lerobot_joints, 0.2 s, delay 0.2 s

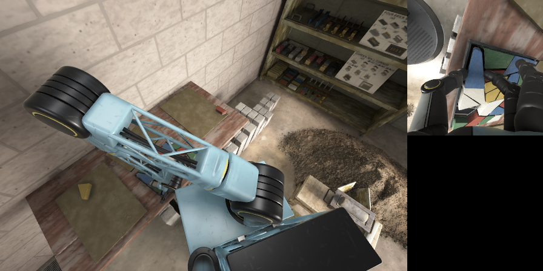R joints -55 58 -3 145 0 -41 3, 311 294 53, 22 21 -95, 61 73 30, 33, tips 0 -28 176, 30 95 176, 0 28 178, -30 97 175. Torso joints 748. Base. Camera 5 182 1024, 49 -17 -85, -32 -95 0
{"j1.pos": -54.9, "j2.pos": 57.9, "j3.pos": -3.3, "j4.pos": 145.5, "j5.pos": 0.3, "j6.pos": -40.7, "j7.pos": 3.4, "grip.pos": 22, "thumb_x.pos": 0.0, "thumb_y.pos": -27.8, "thumb_z.pos": 175.8, "index_x.pos": 30.3, "index_y.pos": 95.2, "index_z.pos": 175.7, "middle_x.pos": 0.0, "middle_y.pos": 28.3, "middle_z.pos": 177.9, "ring_x.pos": -30.3, "ring_y.pos": 97.3, "ring_z.pos": 175.4, "t1.pos": 747.8, "forward.pos": 0.0, "left.pos": 0.0, "turn_left.pos": 0.0}

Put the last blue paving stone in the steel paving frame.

{"j1.pos": -54.9, "j2.pos": 57.8, "j3.pos": -3.3, "j4.pos": 145.5, "j5.pos": 0.3, "j6.pos": -40.7, "j7.pos": 3.4, "grip.pos": 26, "thumb_x.pos": 0.0, "thumb_y.pos": -32.6, "thumb_z.pos": 175.9, "index_x.pos": 30.3, "index_y.pos": 97.2, "index_z.pos": 174.7, "middle_x.pos": 0.0, "middle_y.pos": 31.8, "middle_z.pos": 177.9, "ring_x.pos": -30.3, "ring_y.pos": 99.8, "ring_z.pos": 174.2, "t1.pos": 748.0, "forward.pos": 0.0, "left.pos": 0.0, "turn_left.pos": 0.0}
